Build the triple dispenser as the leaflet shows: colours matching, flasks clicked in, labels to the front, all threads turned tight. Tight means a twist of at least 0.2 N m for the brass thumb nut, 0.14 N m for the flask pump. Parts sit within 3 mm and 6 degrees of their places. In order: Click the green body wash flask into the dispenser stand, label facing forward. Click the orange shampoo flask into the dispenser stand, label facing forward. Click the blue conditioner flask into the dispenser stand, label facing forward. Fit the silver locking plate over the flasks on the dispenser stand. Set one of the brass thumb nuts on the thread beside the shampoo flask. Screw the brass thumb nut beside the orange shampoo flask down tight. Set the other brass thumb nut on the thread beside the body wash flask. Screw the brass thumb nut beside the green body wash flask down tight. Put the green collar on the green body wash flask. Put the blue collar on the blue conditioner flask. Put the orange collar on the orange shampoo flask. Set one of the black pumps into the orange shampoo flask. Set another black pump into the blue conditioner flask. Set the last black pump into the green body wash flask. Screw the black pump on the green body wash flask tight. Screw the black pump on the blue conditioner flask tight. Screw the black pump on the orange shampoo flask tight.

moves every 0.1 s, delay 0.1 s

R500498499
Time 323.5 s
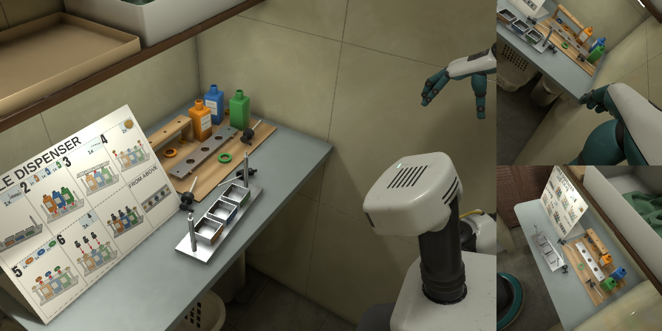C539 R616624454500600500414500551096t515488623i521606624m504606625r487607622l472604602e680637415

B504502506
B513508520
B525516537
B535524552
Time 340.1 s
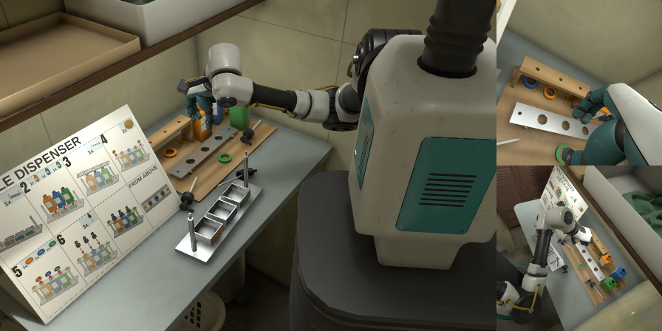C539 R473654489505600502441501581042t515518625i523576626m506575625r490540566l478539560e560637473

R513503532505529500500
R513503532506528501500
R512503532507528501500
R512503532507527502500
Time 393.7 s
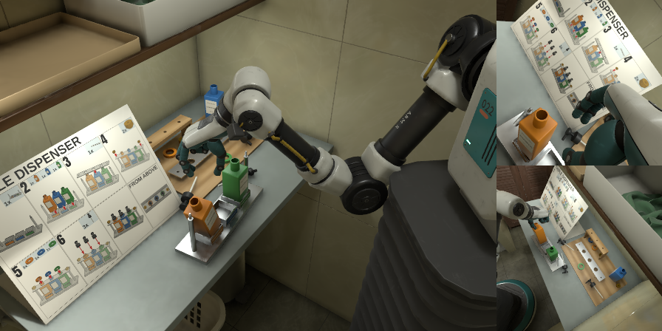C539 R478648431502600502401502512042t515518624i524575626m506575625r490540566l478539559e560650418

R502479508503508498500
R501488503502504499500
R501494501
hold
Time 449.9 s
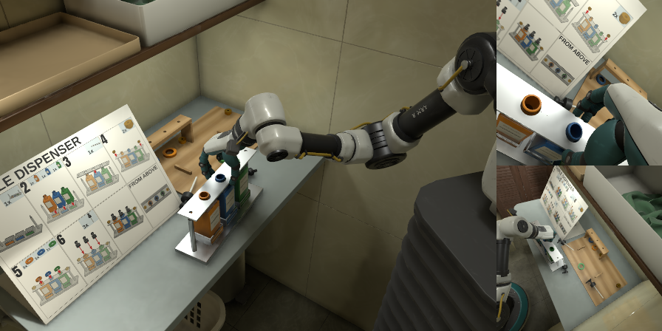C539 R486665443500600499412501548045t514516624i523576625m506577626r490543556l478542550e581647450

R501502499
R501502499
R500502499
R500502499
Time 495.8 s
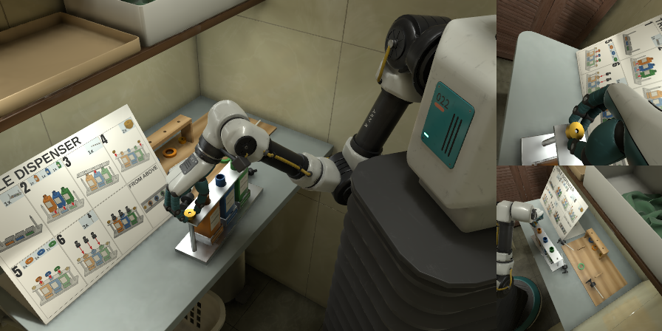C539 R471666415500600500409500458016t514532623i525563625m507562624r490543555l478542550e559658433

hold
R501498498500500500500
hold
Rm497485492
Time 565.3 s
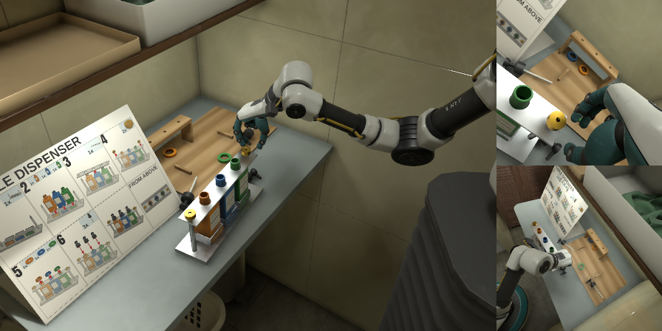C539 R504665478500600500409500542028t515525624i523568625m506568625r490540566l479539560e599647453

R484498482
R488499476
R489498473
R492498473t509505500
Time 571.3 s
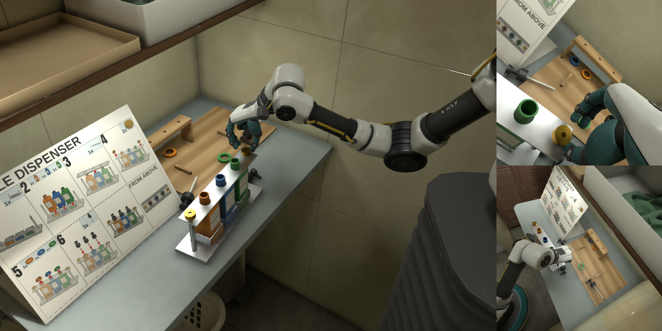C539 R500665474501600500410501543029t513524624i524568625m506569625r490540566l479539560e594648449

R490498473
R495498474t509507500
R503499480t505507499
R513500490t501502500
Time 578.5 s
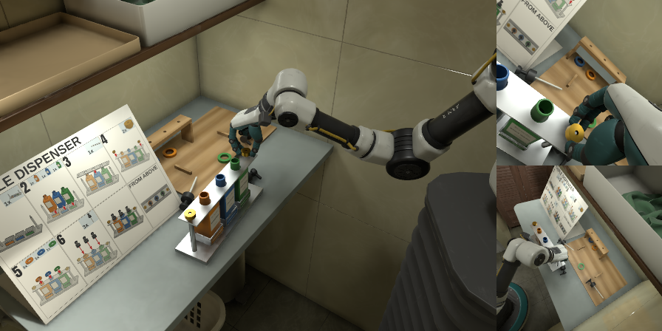C539 R501666470500600500410500543018t515529625i524562625m506561625r490540565l479539559e595650444

Rr500500497
Rt506545476r500500497l501501497
Rt506543477m502480490r500500497
Rt505539480i495481492m503485493r500500497l500500498
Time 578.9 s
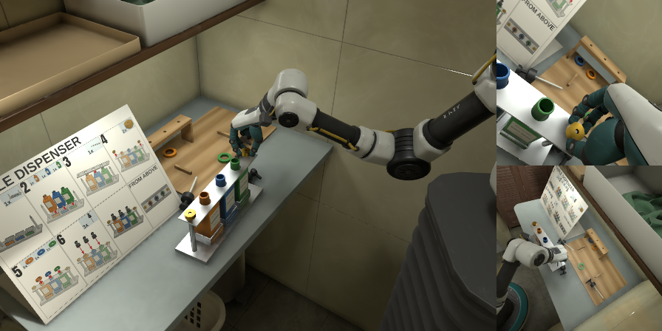C539 R502666470500600500410501543014t515531624i525562625m503559624r490540562l479539556e595650444

Rt505536483i495482493m504489495r500501497l500500498
R498499498500503500500t504535484m504490495l500500498
R498500494500509500500t503534485i496483494m500490495l500501498
R498500494500514500500t502532486i496484494r499501498
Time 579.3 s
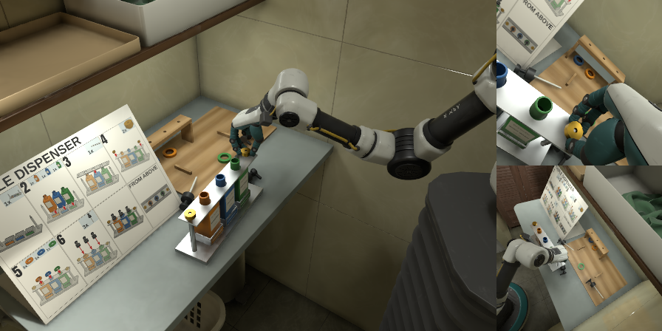C539 R502666471500600500410500544014t516531624i525564625m505557624r490541558l479540553e595650444

R498500494500516500500t502526490i496486495m500492497l500501499
R498500495500516500500t505528488i496484494m501489495r500501499l500501499
R498500496499516500500t507530487i496482493m501487494r500502499
R498500496499516500500t508533486i496481493m501485493l500501500
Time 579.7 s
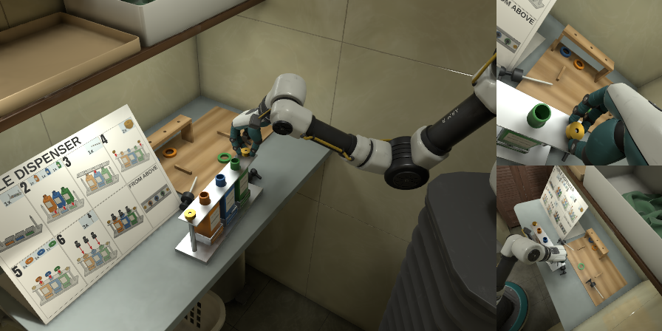C539 R502666470500600501422500562015t512532624i525563625m504560625r490542556l478541551e591651437

R498500496500516500500t508534484i495480492m501484492
R497500496500515500500
R497500496499516500500m500485493
R497500496499516500500t509534484
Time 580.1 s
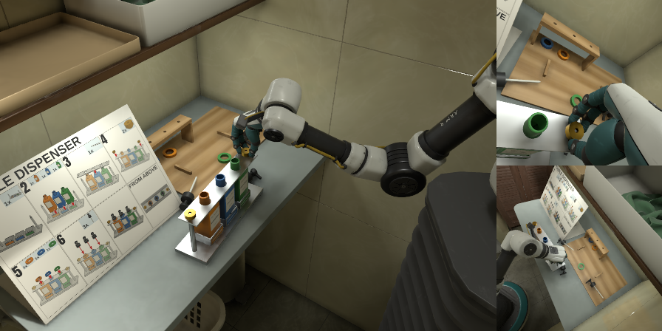C539 R502666470500600501437500578015t512532624i525563625m506560625r490543556l478542551e587651432

R497500496500515500500
R498500496500515500500t511535484i496479492
R498500496499516500500
R497500496499516500500
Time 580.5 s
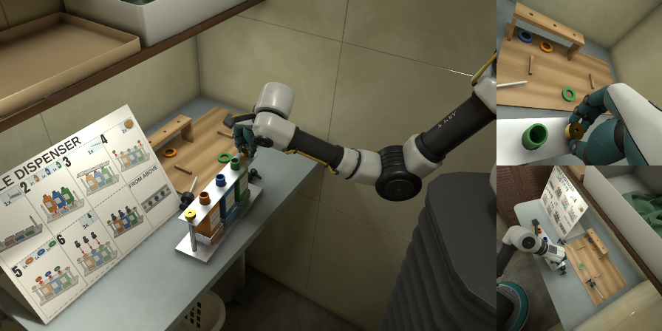C539 R502666470500600501456500590014t511533624i524563625m505560625r490543556l478542551e583650428

R498500496500516500500
R498500496500516500500t512533485i497480492m500486494
R497500497499516500500
R497500497499515500500
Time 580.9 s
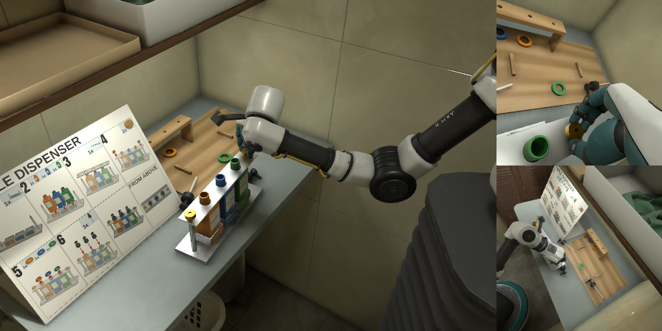C539 R502666470500600501478499598014t511532624i524564625m505560625r490543556l478542551e578648425

R497500497500515500500
R497500497500516500500t512531486m500487494
R497500497499516500500i495480492
R497500497499516500500t513531486
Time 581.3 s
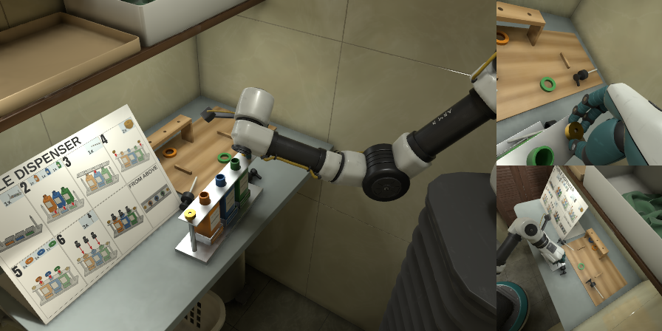C539 R502666470501600501500499600014t511532624i526563625m505560625r490543556l478542551e574645423

R498500497500516501500t513532486
R498500497500514501500
R498500498500510500500
R498500498499507500500
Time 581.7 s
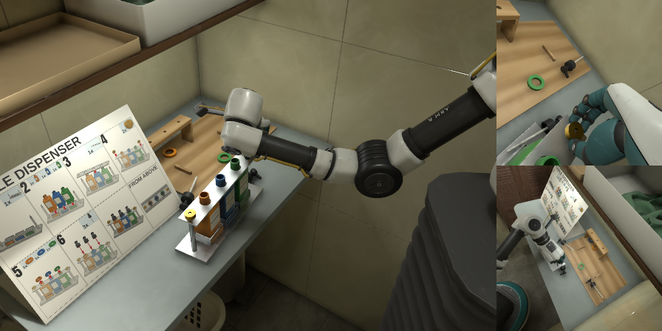C539 R502666470500600501522499598014t511532624i525563625m505560625r490543556l478542551e569642423

R498500498499506500500t514533485i495479491m500486494
R498500498500505500500
R498500498500505500500
R498500498500504501500t515534484
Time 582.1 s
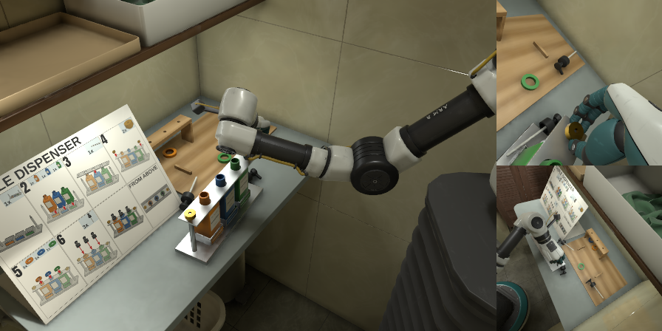C539 R502666470501600500530499595015t511532624i523564625m505560625r490543556l478542551e567641423

Rt515535483i497478491m500485493
Rt515536483
R498500498499501500500
Rt515536482
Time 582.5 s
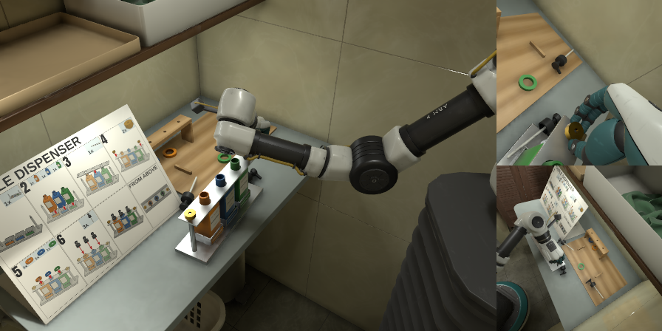C539 R502666470500600500533499594015t512532624i522564625m505560625r490543556l478542551e567640423

hold
hold
R500499499500500500500
hold
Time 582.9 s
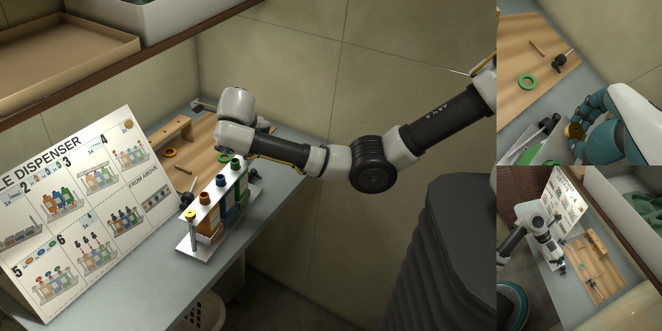C539 R502666470501600500533500594015t513532624i522564625m505560625r490543556l478542551e567640423

R499499499
hold
Rt509523492i499486495m500492497
R498499498t502504499i500497499m500498499
R497500498500501501500t500498500i500502500m500502500
Rt500496500i499504500m500503500
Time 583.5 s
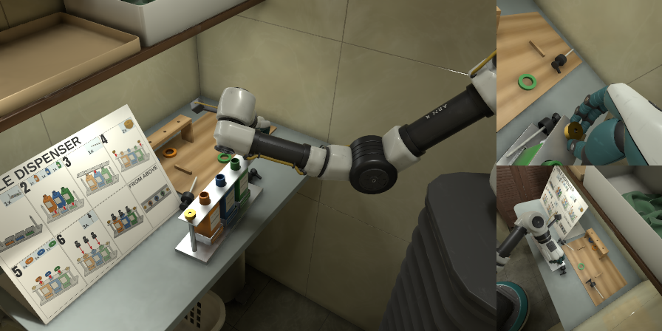C539 R502666470501600500533500594016t513531624i523565625m505560625r490543556l478542551e567640423

Rt502491500i499508500m500508500r500499501l500499501
Rt503490500i500509500m501510500r500499502l500500503
Rt503491500i501503500m501509500r500498506l500499504
Rt503494500i502498500m501504500r500499504
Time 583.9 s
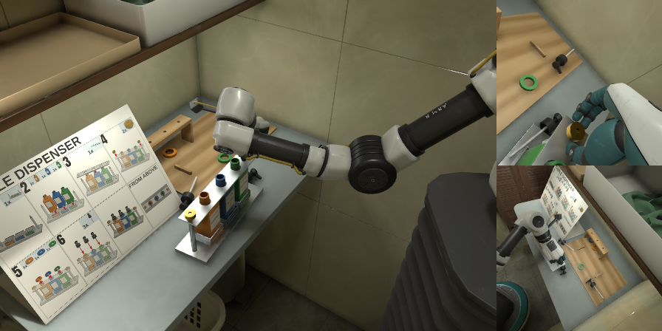C539 R501666470500600500534500594031t513524624i522573625m505568625r490542557l478541552e566640423

Rt503496501m501500500r500499506l501498505
Rt502498501r500499505l501498503
Rr500499503l501499503
Rt501500501r500500502
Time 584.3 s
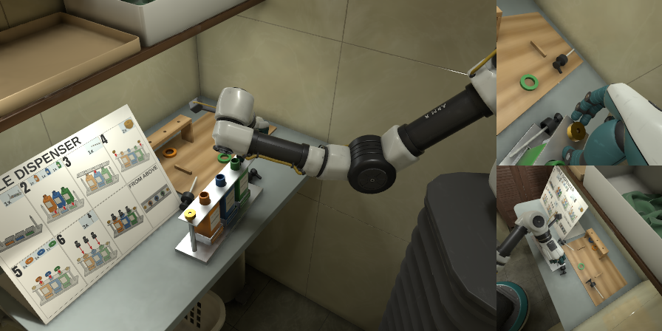C539 R501666470500600500534500594036t516520624i524571625m507572625r490540564l478539558e566640423

R501499499500498500500
R502499499501492500500
R503500500501485500500t500501500
R503500499500477500500
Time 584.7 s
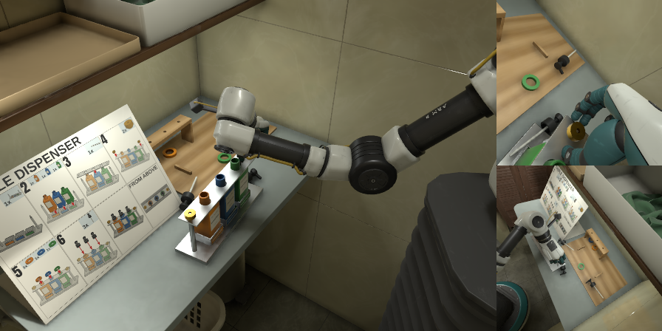C539 R501666470500600500529500596036t517520625i524571625m507571625r490540566l479539559e567641423

R502499499500470500500t497501500
R501499500501466500500t497501500
R501499500501464500500t497501500
R501499500501463500500
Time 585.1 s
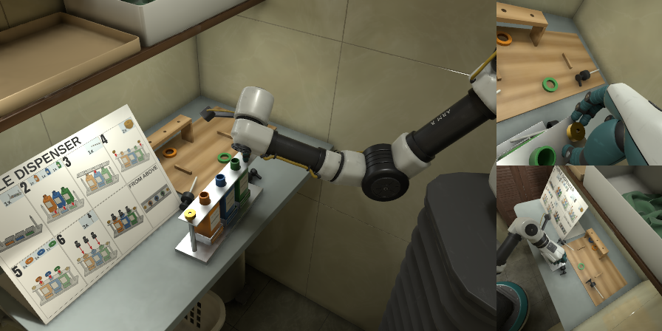C539 R501666470500600500490500600034t516522625i524571625m507571625r490540566l479539559e576647424

R501499500500462500500
R501499500500462500500
R501498500500463501500t498500499
R500498500500466501500
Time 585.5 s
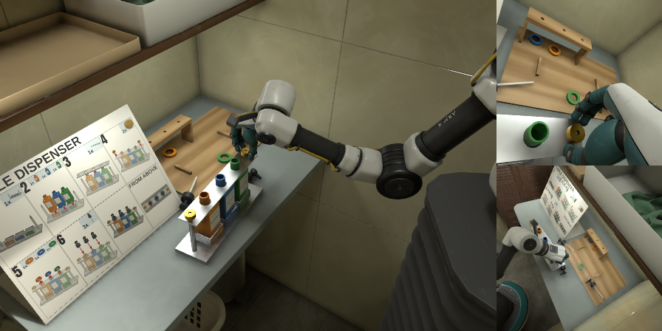C539 R501666470500600500440500580033t515523625i524571625m507571625r490540566l479539559e586651431

R500498500501471501500
R500498499500478500500t501500500
R501497499500484500500
hold
